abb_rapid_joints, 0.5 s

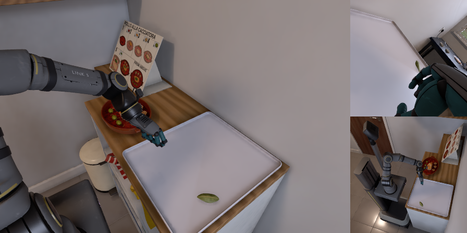R joints -100 26 -67 115 -17 62 115, 388 136 72, 8 -1 -100, 33 -94 4, 19, tips 14 17 91, 14 61 92, 5 36 62. Torso joints 505. Base. Camera 201 -261 524, 44 65 -62, 83 -56 -1
MoveAbsJ [-99.9,25.5,-67.2,115.4,-17.3,62.3,114.6], vmax, fine, tool0;
g_MoveTo 18.7;
Set_thumb [14.0,17.2,90.8];
Set_index [14.1,60.7,91.7];
Set_middle [5.2,36.4,62.3];
Set_torso [504.8];
Set_base [0.0,0.0,0.0];

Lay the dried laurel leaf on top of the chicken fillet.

MoveAbsJ [-73.6,35.7,-67.7,108.9,-3.6,70.0,119.9], vmax, fine, tool0;
g_MoveTo 17.9;
Set_thumb [12.8,16.4,90.1];
Set_index [14.1,59.7,91.7];
Set_middle [5.2,36.9,61.1];
Set_base [0.1,0.0,0.0];
